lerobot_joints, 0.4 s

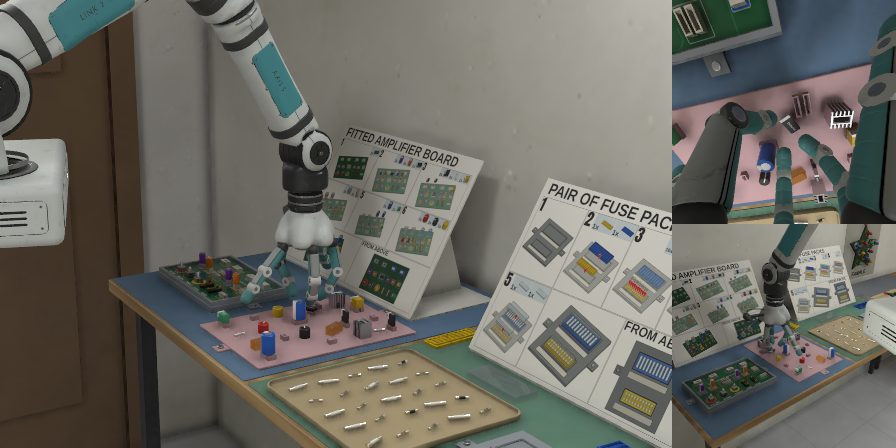R joints -28 54 94 1 32 76, 549 266 40, 0 1 -100, 66 -75 -1, 35, tips 0 -26 147, 113 -37 129, 15 20 146, -15 21 146, -112 -36 130. Torso joints 761. Base. Camera 214 -1444 650, 21 94 -27, 98 -22 0
{"j1.pos": -28.2, "j2.pos": 54.1, "j3.pos": 94.3, "j4.pos": 1.0, "j5.pos": 31.5, "j6.pos": 76.0, "grip.pos": 22, "thumb_x.pos": 0.0, "thumb_y.pos": -25.5, "thumb_z.pos": 146.6, "index_x.pos": 113.0, "index_y.pos": -36.7, "index_z.pos": 129.0, "middle_x.pos": 14.7, "middle_y.pos": 20.2, "middle_z.pos": 146.2, "ring_x.pos": -15.1, "ring_y.pos": 20.6, "ring_z.pos": 146.5, "little_x.pos": -112.1, "little_y.pos": -36.4, "little_z.pos": 129.8, "t1.pos": 761.3, "forward.pos": 0.0, "left.pos": 0.0, "turn_left.pos": 0.0}

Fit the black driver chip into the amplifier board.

{"j1.pos": -28.1, "j2.pos": 55.1, "j3.pos": 93.2, "j4.pos": 0.8, "j5.pos": 31.7, "j6.pos": 75.2, "grip.pos": 22, "thumb_x.pos": 0.0, "thumb_y.pos": -25.6, "thumb_z.pos": 146.6, "index_x.pos": 113.5, "index_y.pos": -36.6, "index_z.pos": 128.9, "middle_x.pos": 14.8, "middle_y.pos": 20.2, "middle_z.pos": 146.2, "ring_x.pos": -14.9, "ring_y.pos": 20.2, "ring_z.pos": 146.7, "little_x.pos": -112.4, "little_y.pos": -36.4, "little_z.pos": 129.5, "t1.pos": 761.3, "forward.pos": -0.1, "left.pos": 0.1, "turn_left.pos": 0.0}
